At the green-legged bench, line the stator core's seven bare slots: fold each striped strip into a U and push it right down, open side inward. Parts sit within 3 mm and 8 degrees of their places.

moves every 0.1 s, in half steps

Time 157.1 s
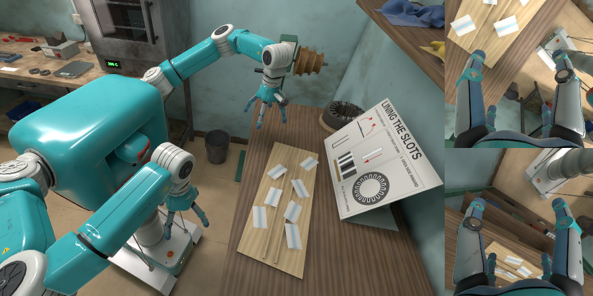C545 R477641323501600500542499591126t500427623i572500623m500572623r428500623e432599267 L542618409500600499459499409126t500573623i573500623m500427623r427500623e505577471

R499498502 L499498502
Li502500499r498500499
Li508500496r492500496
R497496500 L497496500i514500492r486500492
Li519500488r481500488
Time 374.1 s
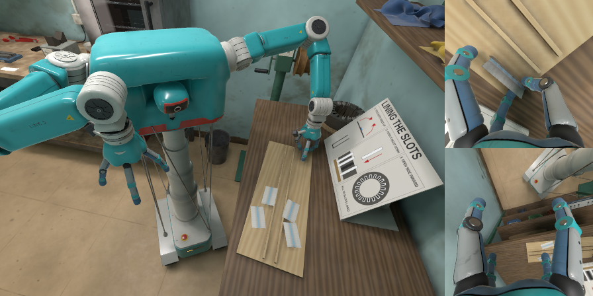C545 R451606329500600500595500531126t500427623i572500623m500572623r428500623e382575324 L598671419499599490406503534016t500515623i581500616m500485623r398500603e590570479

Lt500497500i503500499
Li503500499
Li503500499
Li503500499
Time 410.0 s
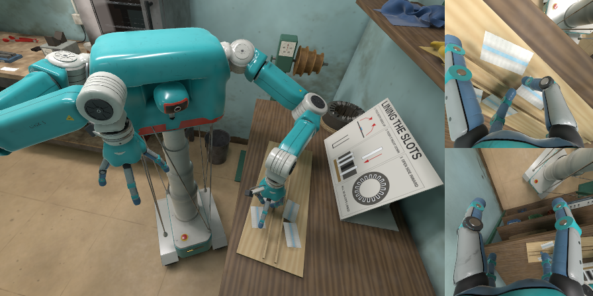C545 R451607329500600500595500531126t500427623i572500623m500572623r428500623e382575324 L545669348501600499408501540018t500515623i597500608m500484623r403500608e581613411

L496532507499522494500
L499520504
L501508506500496500500
L502504507499488502500
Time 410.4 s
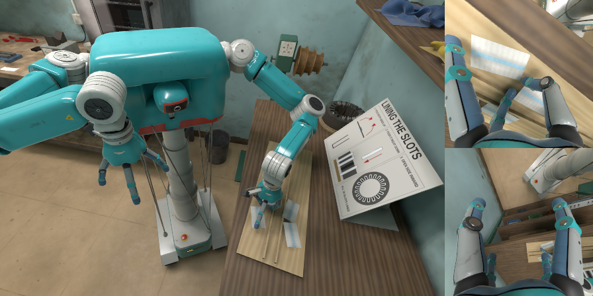C545 R451606329501600500595500531126t500427623i572500623m500572623r428500623e382575324 L545672348503600499410503544017t500515622i597500608m500485623r403500608e580615411

L504504511500486500500t500501501
L506504515500486500500
L506504521501488498500
L508504525503490500500
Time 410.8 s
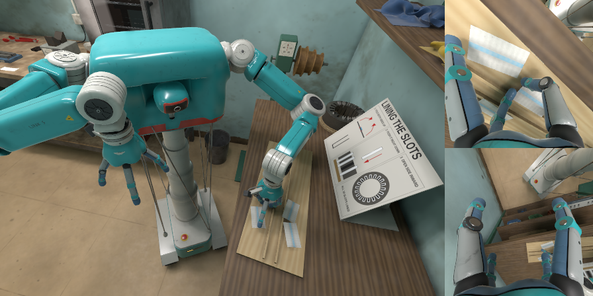C545 R451607329501600500595500531126t500427623i572500623m500572623r428500623e382575324 L546672351503600498407503536015t500513622i597500608m500485623r403500608e581615414

L510502529503490500500t500503502m500499500
L512502536500490500500t500504502
L514502540500490500500
L516504547503490500500t500504502
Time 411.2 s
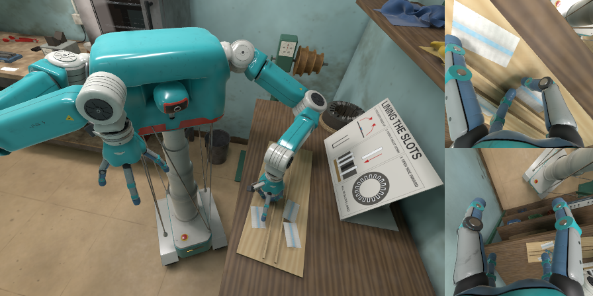C545 R451607329501600500595500531126t500427623i572500623m500572623r428500623e382575324 L548672357503600498405503530016t500514623i597500608m500484623r403500608e584615419

L516504555503492500500t500504502
L518504567t500505502
L520504576500500500500
L520504579500504500500
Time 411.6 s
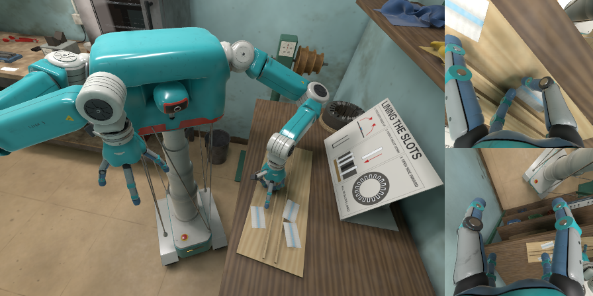C545 R451607329501600500595500531126t500427623i572500623m500572623r428500623e382575324 L552672370503600498404503528017t500515623i597500608m500484623r403500608e589612430

L522504580503506500500
L522504580
L523504579503504500500
L524502580t500505502
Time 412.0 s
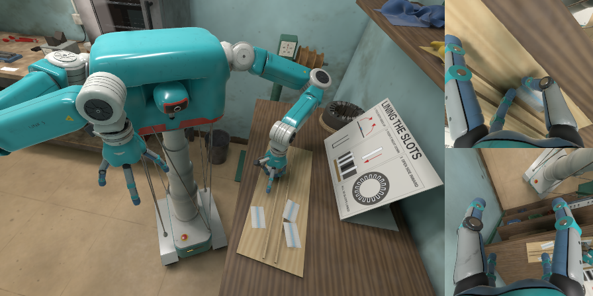C545 R451607328501600500595500531126t500427623i572500623m500572623r428500623e382575324 L556672383503600498405503531017t500515623i597500608m500484623r403500608e593605444

L526502579
L524502577
L524502577
L526502579
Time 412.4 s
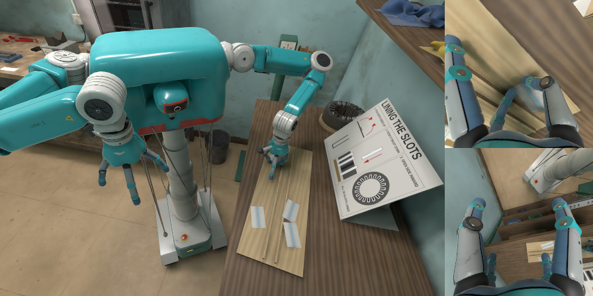C545 R451607329501600500595500531126t500427623i572500623m500572623r428500623e382575324 L562672401503600498405503532019t500517623i597500608m500484623r403500608e595594458

L527502577t500503501
L525502576
L522502565
L516502550t500502502
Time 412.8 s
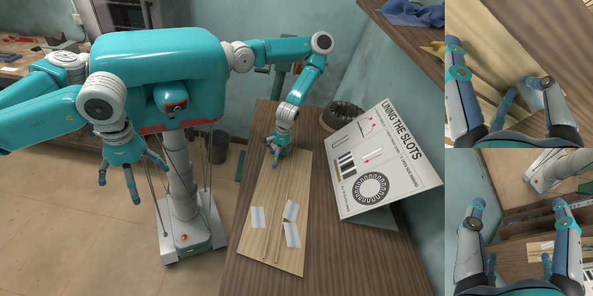C545 R451606329501600500595500531126t500427623i572500623m500572623r428500623e382575324 L567672414503600499405503532019t500517623i597500608m500484623r403500608e594580467

L512502536502500501500
L510502526
L507502519t500502501
L504502514
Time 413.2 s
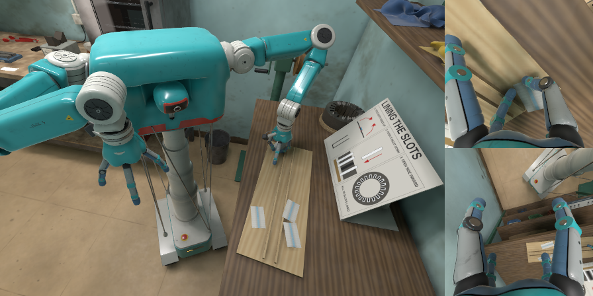C545 R451607329501600500595500531126t500427623i572500623m500572623r428500623e382575324 L568672418502600499405503532018t500516624i597500608m500484623r403500608e594574469

L502494507
L502484504
L500474500t500500499
L500470503t500498499
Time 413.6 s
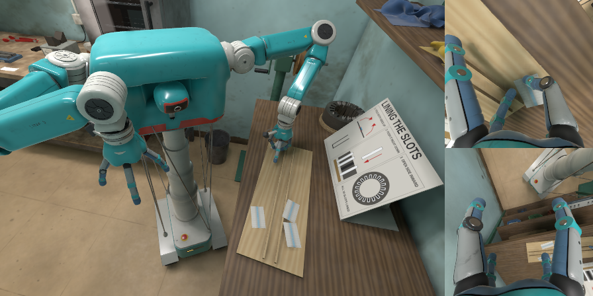C545 R451606329500600500595500531126t500427623i572500623m500572623r428500623e382575324 L568669418503600499405503532019t500517624i597500608m500484623r403500608e593570469

L506476518503500500500
L513486534506500499500
L517492545507500501500
L519492547507500501500
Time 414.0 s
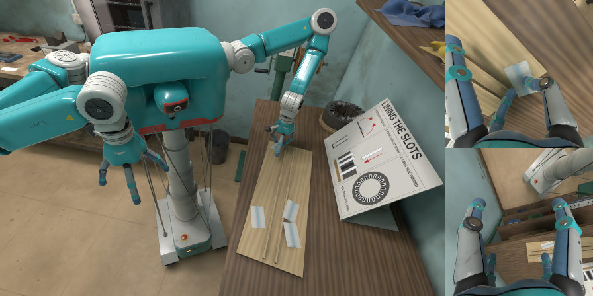C545 R451606329500600500595500531126t500427623i572500623m500572623r428500623e382575324 L571666426503600503405502532018t500516623i597500608m500484623r403500608e591561469

L517494542507500501500
L512494533506500499500
L507496519
hold
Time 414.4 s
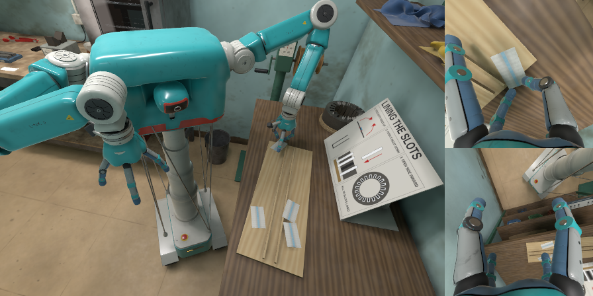C545 R451606329500600500595500531126t500427623i572500623m500572623r428500623e382575324 L574666431503600506405501532018t500516623i597500608m500484623r403500608e588555469

hold
hold
hold
Lt500513499i491500507m500493499r499500498
Li486500511
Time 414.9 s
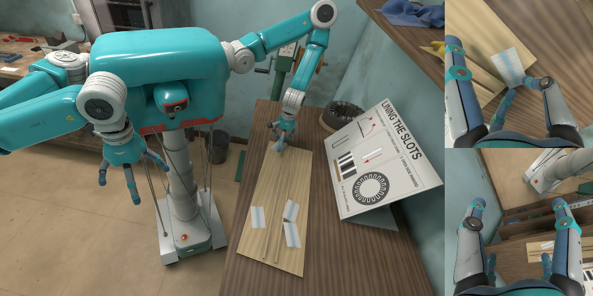C545 R451606329500600500595500531126t500427623i572500623m500572623r428500623e382575324 L574666431503600506405501532022t500518623i595500609m500483623r403500608e588555469

Lt500515500i485500510m500492500
Li485500509m500490501
Li484500508m500489501
Li484500507
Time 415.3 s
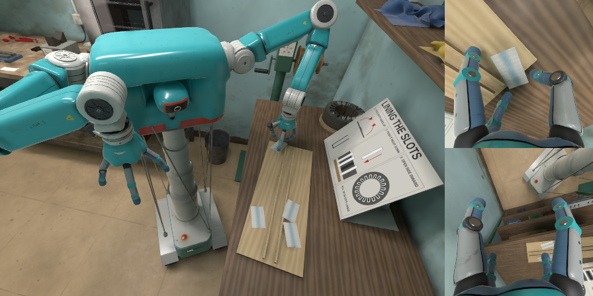C545 R451606329500600500595500531126t500427623i572500623m500572623r428500623e382575324 L574666431503600506405501532045t500532623i579500620m500474623r405500609e588555469

Li488500504
Li492500502
Li494500501
Li494500501
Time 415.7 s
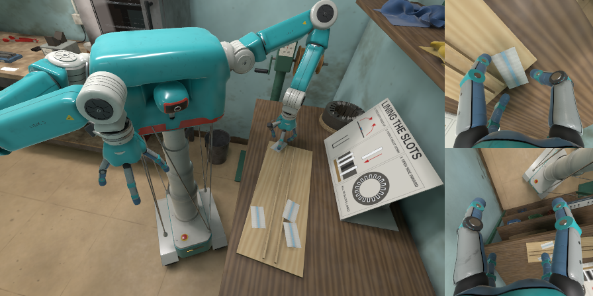C545 R451606329500600500595500531126t500427623i572500623m500572623r428500623e382575324 L574666431503600506405501532052t500533623i564500626m500467623r405500609e588555469

Li494500501
Li494500500
Li503500498
Li495500500
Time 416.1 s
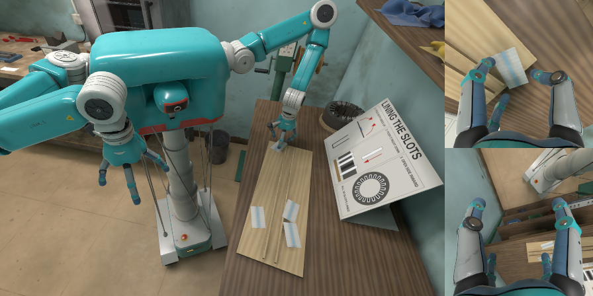C545 R451606329500600500595500531126t500427623i572500623m500572623r428500623e382575324 L574666431503600506405501532053t500533623i557500627m500467623r405500609e588555469

Li494500500
Li492500500
Li494500499
Li494500499
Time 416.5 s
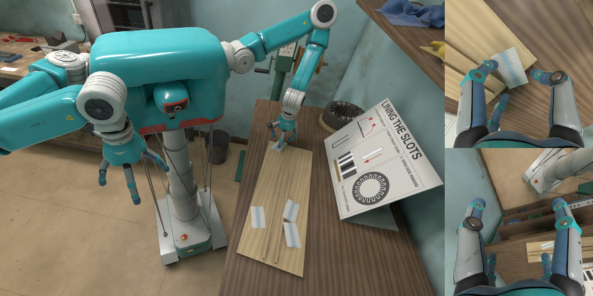C545 R451606329500600500595500531126t500427623i572500623m500572623r428500623e382575324 L574666431503600506405501532053t500533623i551500626m500467623r405500609e588555469

Li494500499
Li494500499
Li495500498
Li496500498
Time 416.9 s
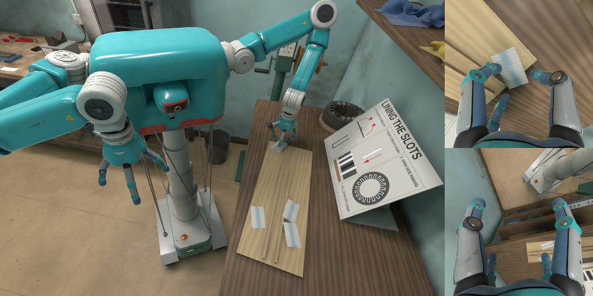C545 R451606329500600500595500531126t500427623i572500623m500572623r428500623e382575324 L574666431503600506405501532053t500533623i543500624m500467623r405500609e588555469

hold
hold
L506502505502514501500
L511506509502528501500
L512508510500532500500
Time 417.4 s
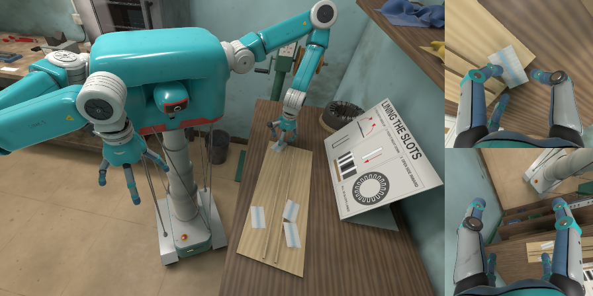C545 R451606329500600500595500531126t500427623i572500623m500572623r428500623e382575324 L575666432503600507408500539053t500533623i542500623m500467623r405500609e588555469

L514508509500534500500
L514508509500534500500
L512510510500532500500
L508512506500520500500
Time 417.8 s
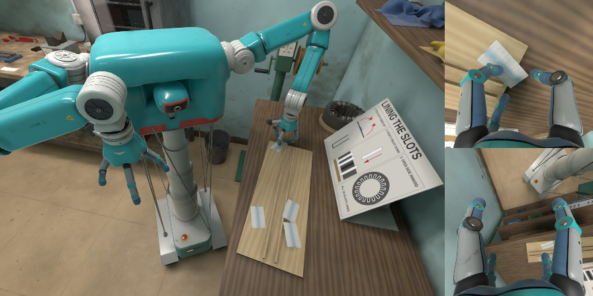C545 R451606329500600500595500531126t500427623i572500623m500572623r428500623e382575324 L578669434505600506422500563053t500533623i542500623m500467623r405500609e589555469

L502512501501506498500
L500510500503500497500
L499508502503500497500
L501504506500500500500
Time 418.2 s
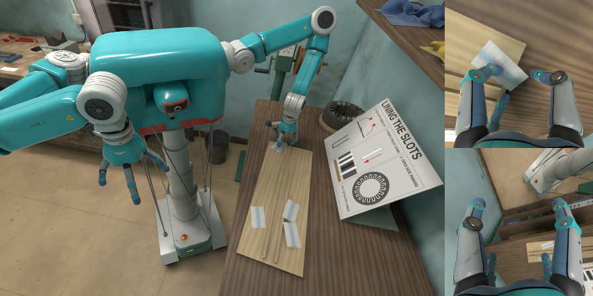C545 R451606329500600500595500531126t500427623i572500623m500572623r428500623e382575324 L578671434506600507424500565053t500533623i541500623m500467623r405500609e590559470

L502502510497498503500i500500501
L504504511494498508500i500500502
L502506510488498511500
L501508508487498513500i498500502
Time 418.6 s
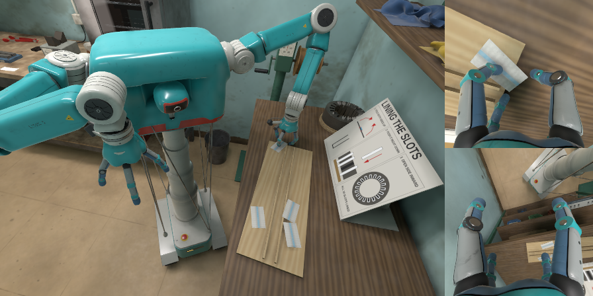C545 R451606329501600500595500531126t500427623i572500623m500572623r428500623e382575324 L579672435501600501424500564053t500533623i543500624m500467623r405500609e589556470

L499510507487496513500i496500501
L495508509491486508500
L493504512497476503500i496500500
L490502512502470501500i496500499
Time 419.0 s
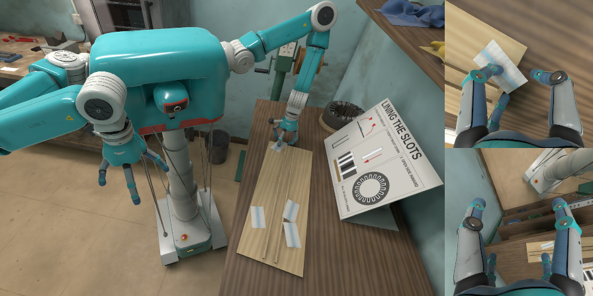C545 R451607329501600500595500531126t500427623i572500623m500572623r428500623e382575324 L578673435495600493418500557053t500533623i542500624m500467623r405500609e588554470

L488502511503468500500i496500498
L490502509503466500500i496500498
L488500508501466498500i496500498
L489500507501470498500i497500499
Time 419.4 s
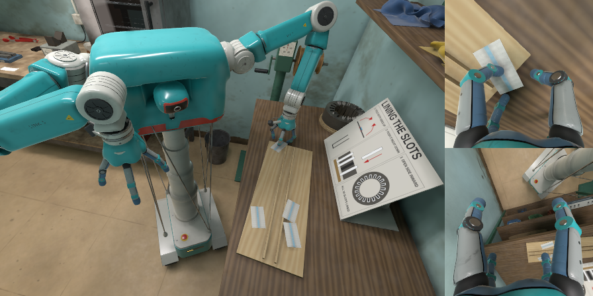C545 R451606329500600500595500531126t500427623i572500623m500572623r428500623e382575324 L575674437497600492407500536053t500533623i540500622m500467623r405500609e588554470

L491498505501476498500i500500501
L497496503500488500500i502500502
L502492501499502502500i502500502
L501482496502510501500i503500502
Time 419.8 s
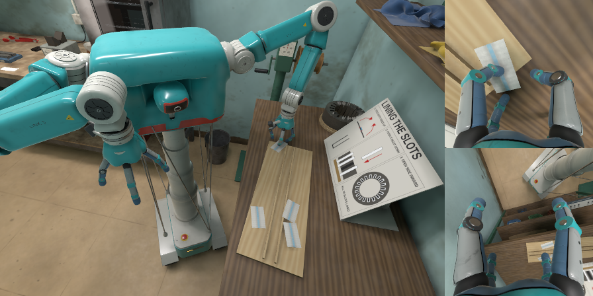C545 R451606329500600500595500531126t500427623i572500623m500572623r428500623e382575324 L575673438497600492404500527053t500533623i540500623m500467623r405500609e588554470

L499476489504510498500
L498482493504506498500i501500500
hold
Li499500499
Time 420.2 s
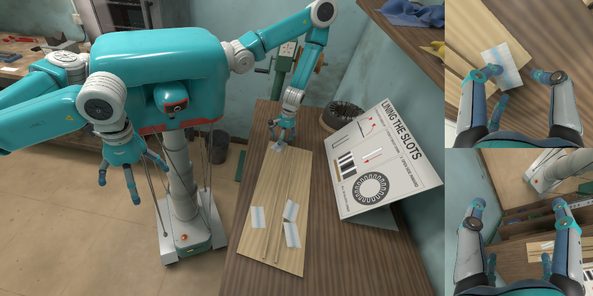C545 R451606329500600500595500531126t500427623i572500623m500572623r428500623e382575324 L575670436498600494405500532053t500533623i542500624m500467623r405500609e587551469

L500498500
hold
hold
L504500498501514498500
L509500495504528495500
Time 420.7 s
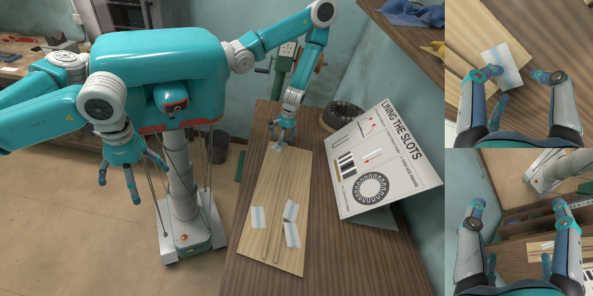C545 R451606329500600500595500531126t500427623i572500623m500572623r428500623e382575324 L575670436498600495406500535053t500533623i541500623m500467623r405500609e587552469

L512500495507534495500
L512502495507534495500
L512502495505534497500
L509502495505532497500
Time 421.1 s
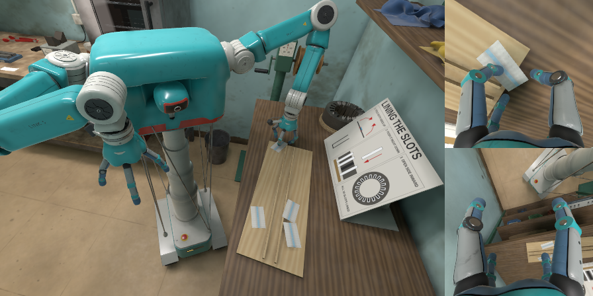C545 R451606329500600500595500531126t500427623i572500623m500572623r428500623e382575324 L578671434500600500418500558053t500533623i541500623m500467623r405500609e588554469

L505504497507520495500
L501506498504506495500
L500506500
L500506503497496503500
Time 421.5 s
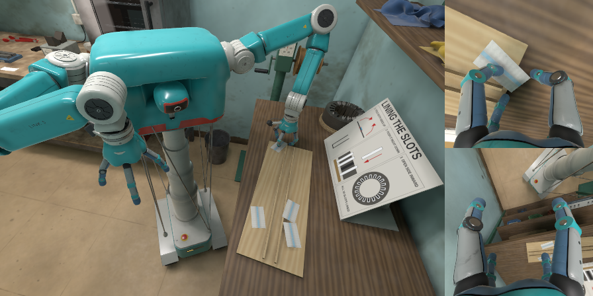C545 R451606329500600500595500531126t500427623i572500623m500572623r428500623e382575324 L578672434503600503424501564053t500533623i541500623m500467623r405500609e589557470

L499506504493494505500i501500501
L499506507492490506500i502500501
L498508509491486508500i504500502
L497508510491482508500i505500501
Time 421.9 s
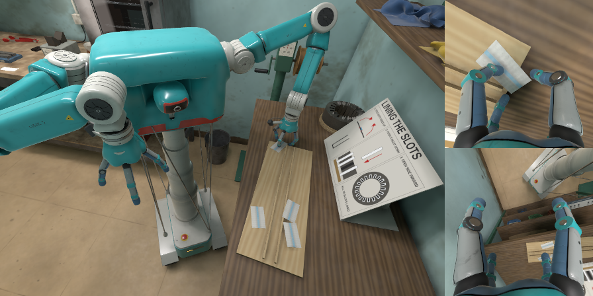C545 R451607329501600500595500531126t500427623i572500623m500572623r428500623e382575324 L578673434499600495420502560053t500533623i542500624m500467622r405500609e589556469

L493508512494476508500m500501501
L490508515498468506500i499500499m500502502
L489508517502464504500m500504502
L487506515503466503500i497500499m500505502
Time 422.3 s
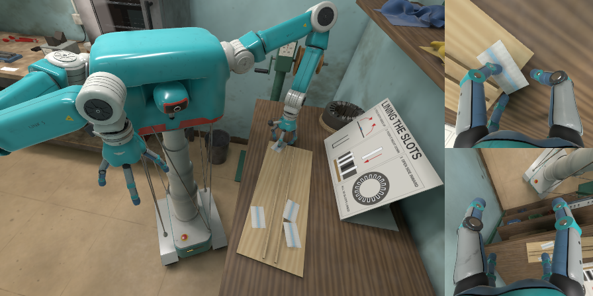C545 R451607329500600500595500531126t500427623i572500623m500572623r428500623e382575324 L576674435497600491410501543055t500533623i544500623m500465624r405500609e588555470

L487502510502468501500i496500500m500505500
L488500505502472501500i493500500m500507498
L495498503502490501500i490500500m500503498
L502494501502508501500i489500500m500499498
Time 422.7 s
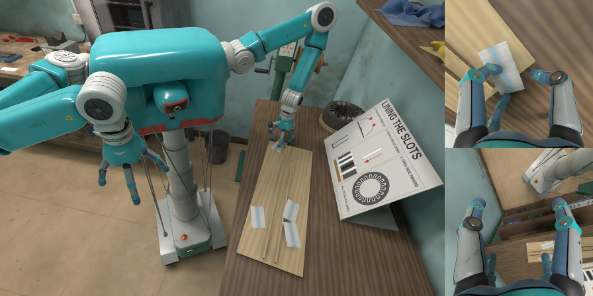C545 R451606329501600500595500531126t500427623i572500623m500572623r428500623e382575324 L575674436498599490404501527051t500533623i543500623m500469624r405500609e588555470

L500484497503510500500i489500500m500496498
L498476493503506500500i497500500r496500497
L498482493i505500500m500498500
L498492499500502500500i507500500m500500501
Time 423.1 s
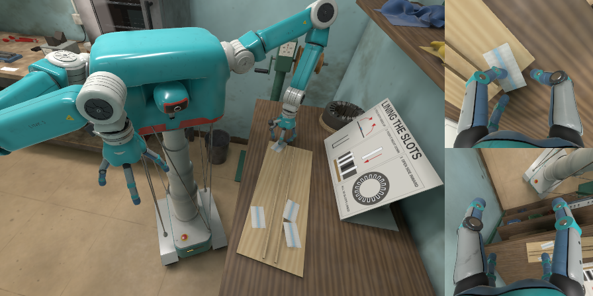C545 R451606329501600500595500531126t500427623i572500623m500572623r428500623e382575324 L575670435497600492405500532054t500533623i535500623m500466622r402500607e587552469

Li506500500
Li504500500
hold
hold
L497496487509504495500
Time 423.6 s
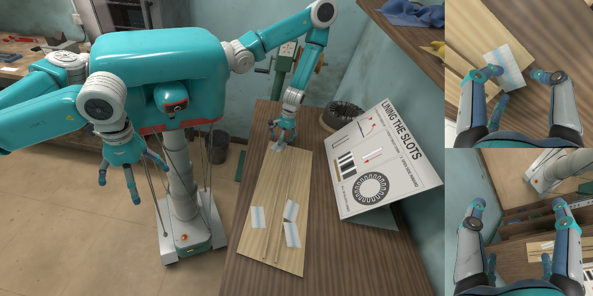C545 R451606329500600500595500531126t500427623i572500623m500572623r428500623e382575324 L574670435497600492406500533053t500533623i541500623m500467623r401500606e587552469

L493492474522508489500
L488488467526510490500
L488488467526510490500
L490494468527510489500
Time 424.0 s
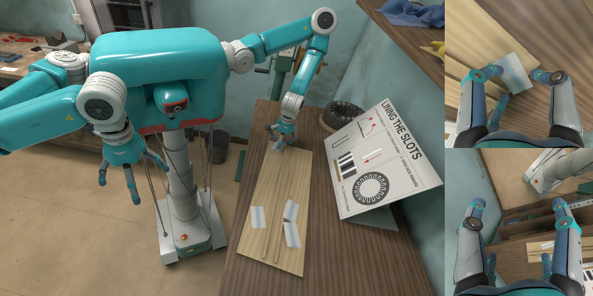C545 R451606329501600500595500531126t500427623i572500623m500572623r428500623e382575324 L573669429504600509408500539053t500533623i541500623m500467623r401500606e591563470

L492500472527510486500
L496504483526506488500
L499506492522502489500
L503504503514500493500
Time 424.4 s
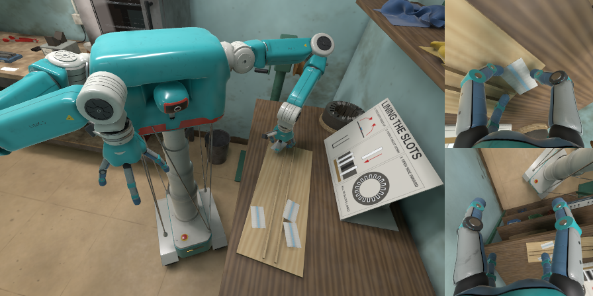C545 R451606329500600500595500531126t500427623i572500623m500572623r428500623e382575324 L571669425512595527410499543053t500533623i541500623m500467623r401500606e595583466

L508500509
L515500513i502500501
L518502513501500498500
L521502509i500500502
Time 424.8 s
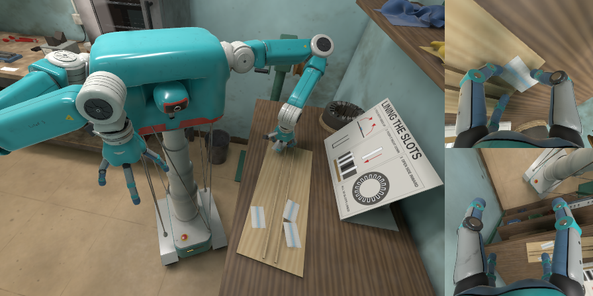C545 R451606329501600500595500531126t500427623i572500623m500572623r428500623e382575324 L573669426513595529410500543053t500533623i542500623m500467623r401500606e595582466

L522502511i499500502
L516504508i498500502
L511504506500498500500i497500501
L509500508490498502500i496500501
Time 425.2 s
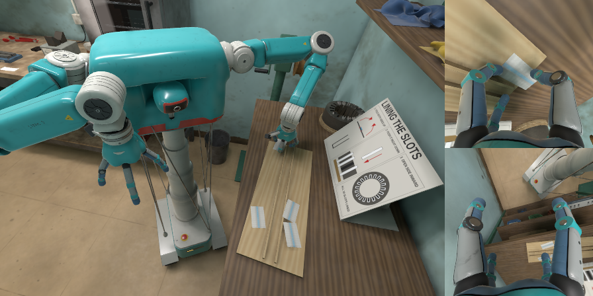C545 R451606329501600500595500531126t500427623i572500623m500572623r428500623e382575324 L575669426513595528410499543053t500533623i542500624m500467623r401500606e594579467

L509496510481498507500i495500500
L503492521475500511500i498500499
L500492531474504512500i501500499
L502496535474506515500i503500499
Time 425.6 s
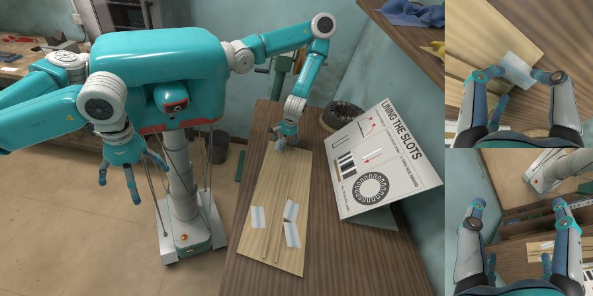C545 R451606329500600500595500531126t500427623i572500623m500572623r428500623e382575324 L577669430506599512410501544053t500533623i539500624m500467623r401500606e591562470

L503498534476506514500
L502498523484504507500
hold
hold
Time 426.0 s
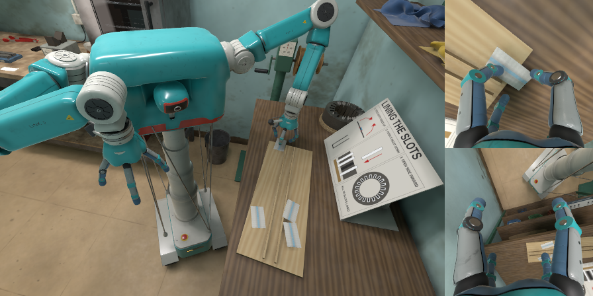C545 R451606329500600500595500531126t500427623i572500623m500572623r428500623e382575324 L577669434500600500412500547053t500533623i541500623m500467623r401500606e587552468

hold
L501500506496494502500
L498502512491488505500
L498504514489486507500
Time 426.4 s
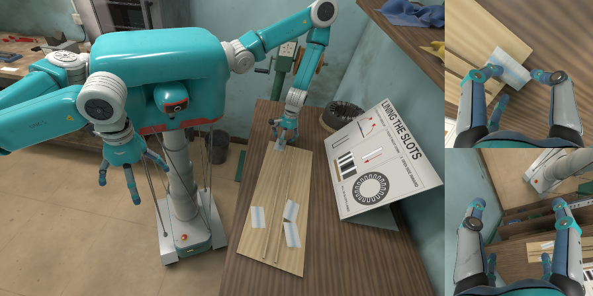C545 R451606329500600500595500531126t500427623i572500623m500572623r428500623e382575324 L577669435499600498410500545053t500533623i541500623m500467623r401500606e587551468

L498506512489486507500
L501514508485492506500
L501520506484496507500
L499520504
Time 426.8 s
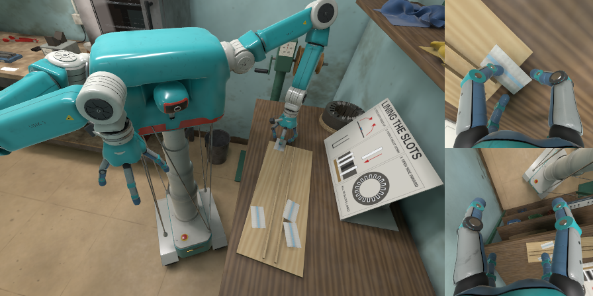C545 R451606329500600500595500531126t500427623i572500623m500572623r428500623e382575324 L577673437494599486407500537053t500533623i541500623m500467623r401500606e587552469

L499516502
hold
hold
hold
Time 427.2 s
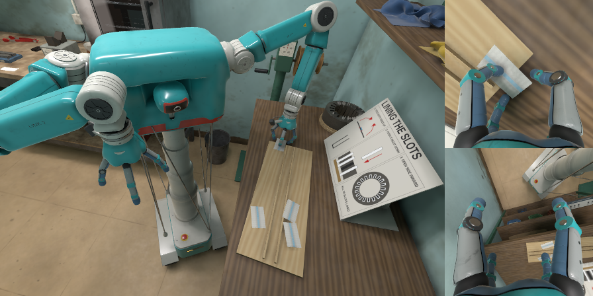C545 R451606329501600500595500531126t500427623i572500623m500572623r428500623e382575324 L577674437493599485407500537053t500533623i541500622m500467623r401500606e588554470

Lt500491500m500506501
Lt500490500m500505501
Lt500490500m500505501
Lt500493500m500506500
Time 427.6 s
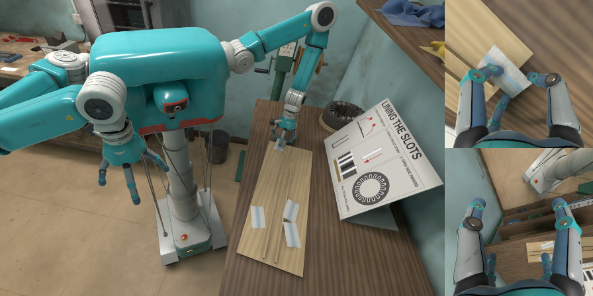C545 R451606329501600500595500531126t500427623i572500623m500572623r428500623e382575324 L577674437493599484407500537043t500526624i541500622m500470624r401500606e588554470

Lt500489498m500507499
Lt500486496m500507499
Lt500487495m500504500
Lt500492495m500502500
